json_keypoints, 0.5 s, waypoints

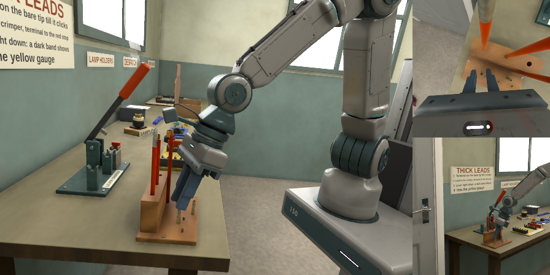R 550 47 63, 36 3 -93, 10 -100 0, 20. Base. Camera 668 482 312, -33 -91 -26, -94 32 10
{"arm": {"points": [507.8, 43.0, 175.5, 548.5, 66.8, 63.3, 552.4, 26.6, 63.4]}, "base": [0.0, 0.0, 0.000]}

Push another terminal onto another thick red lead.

{"arm": {"points": [507.7, 42.6, 153.9, 548.4, 66.5, 41.8, 552.2, 26.3, 41.9]}, "base": [0.2, 0.0, -0.001]}
